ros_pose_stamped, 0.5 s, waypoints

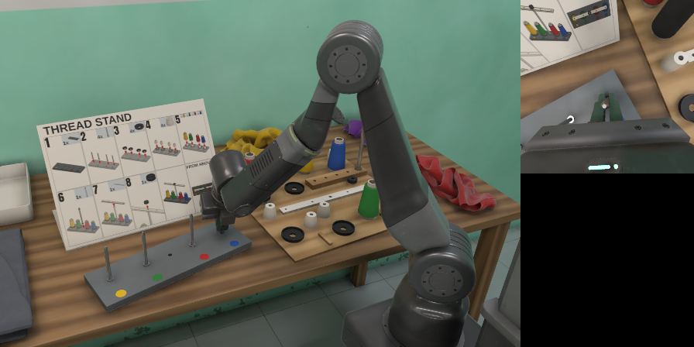R 470 292 47, 42 -7 -90, -18 -98 0, 7. Base. Camera -489 649 777, 78 -37 -50, -41 -91 3
pose: {position: {x: 0.4704, y: 0.2918, z: 0.0474}, orientation: {x: 0.971, y: -0.088, z: 0.220, w: 0.019}}
gripper: {position: 0.0067}
base: {forward: 0.0000, left: 0.0000, turn_left: 0.000}

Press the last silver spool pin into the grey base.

pose: {position: {x: 0.4694, y: 0.2910, z: 0.0274}, orientation: {x: 0.973, y: -0.084, z: 0.216, w: 0.019}}
gripper: {position: 0.0001}
